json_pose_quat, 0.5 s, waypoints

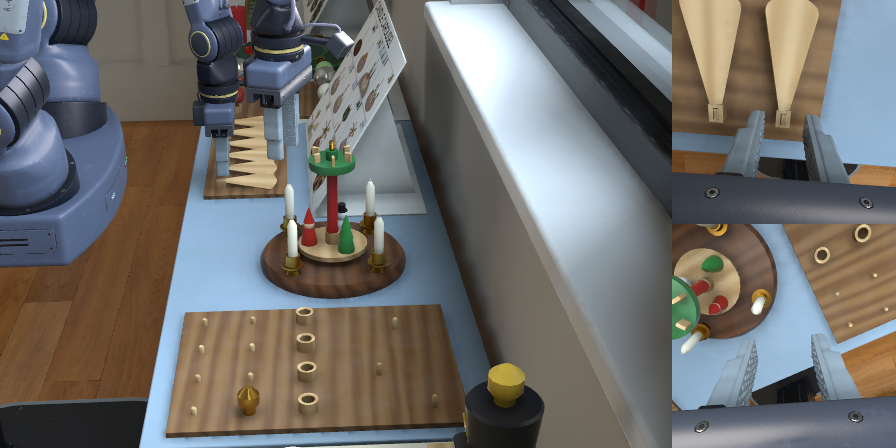R 439 -254 238, 1 0 -100, -39 -92 0, 42. L 334 124 51, 0 0 -100, 0 -100 0, 30. Base. Camera 442 -1519 743, 5 90 -44, 100 -6 -1
{"right": {"position": [0.439, -0.254, 0.238], "rotation": [0.002, -0.980, 0.198, -0.004], "gripper": 0.042}, "left": {"position": [0.334, 0.124, 0.051], "rotation": [0.002, -1.000, 0.001, 0.001], "gripper": 0.030}, "base": [0.000, 0.000, 0.000]}

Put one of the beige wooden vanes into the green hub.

{"right": {"position": [0.334, -0.406, 0.181], "rotation": [-0.002, -0.992, 0.129, 0.000], "gripper": 0.040}, "left": {"position": [0.334, 0.125, 0.050], "rotation": [0.001, -1.000, 0.000, 0.001]}}
